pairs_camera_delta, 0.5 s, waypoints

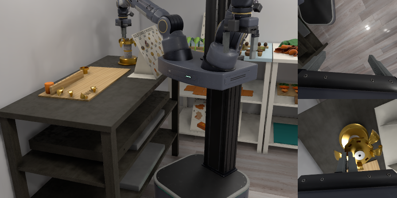R -176 -444 2281, 2 93 36, 81 20 -56, 4. L 311 -162 1118, 3 93 36, 54 29 -79, 110. Base. Camera 581, -3 -93 -35

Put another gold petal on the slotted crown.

R: position x=+1 y=+7 z=+2 rotation rx=-0.2 ry=+0.2 rz=-0.5 grip=+15 | L: position x=+0 y=+0 z=+0 rotation rx=+0.1 ry=+0.0 rz=+0.0 | base forward=+0 left=+0 turn_left=+0.0
